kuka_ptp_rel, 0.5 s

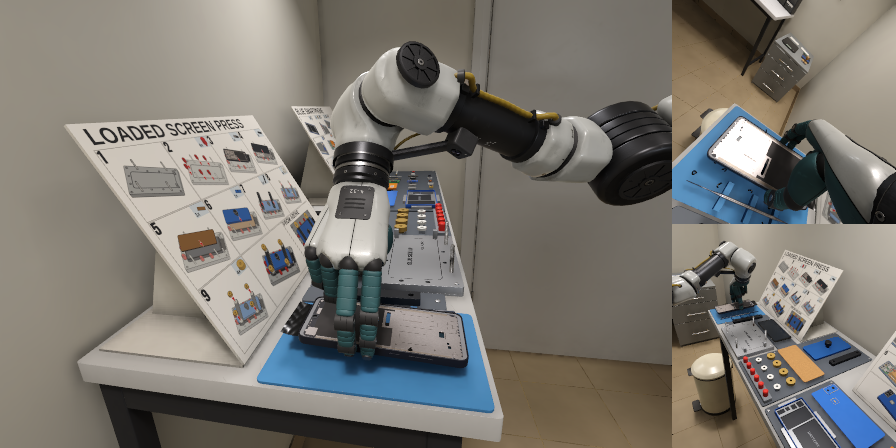R joints 45 45 67 65 -90 -55, 542 -507 35, 1 -5 -100, 73 68 -3, 70, tips 15 4 124, 23 88 125, 6 88 125, -10 42 57, -22 41 51. Torso joints 273. Base. Camera 731 -255 240, -51 -80 -31, -83 55 -6

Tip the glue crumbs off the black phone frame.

PTP_REL {A1 2.38, A2 3.38, A3 -4.42, A4 -9.60, A5 -8.05, A6 -5.70}
GRIP(55.4)
